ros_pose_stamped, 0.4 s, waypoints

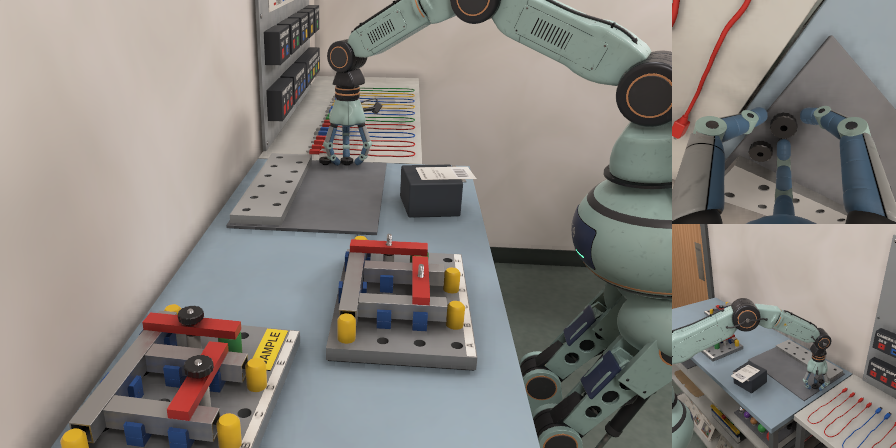R 573 -276 876, 0 0 -100, -16 99 1, 43, tips 0 -30 146, 25 15 146, -26 14 146. Base. Camera 425 1221 1370, 11 -91 -41, -99 -12 0
pose: {position: {x: 0.5732, y: -0.2762, z: 0.8760}, orientation: {x: 0.079, y: -0.997, z: -0.002, w: 0.000}}
gripper: {position: 0.0433}
thumb: {thumb_x: 0.0000, thumb_y: -0.0302, thumb_z: 0.1462}
index: {index_x: 0.0252, index_y: 0.0150, index_z: 0.1463}
middle: {middle_x: -0.0256, middle_y: 0.0144, middle_z: 0.1465}
base: {forward: 0.0000, left: 0.0000, turn_left: 0.000}

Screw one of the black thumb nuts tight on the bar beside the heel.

pose: {position: {x: 0.5733, y: -0.2763, z: 0.8760}, orientation: {x: 0.079, y: -0.997, z: -0.002, w: 0.000}}
gripper: {position: 0.0343}
thumb: {thumb_x: 0.0000, thumb_y: -0.0252, thumb_z: 0.1462}
index: {index_x: 0.0222, index_y: 0.0130, index_z: 0.1462}
middle: {middle_x: -0.0216, middle_y: 0.0124, middle_z: 0.1465}
base: {forward: 0.0000, left: 0.0002, turn_left: 0.000}
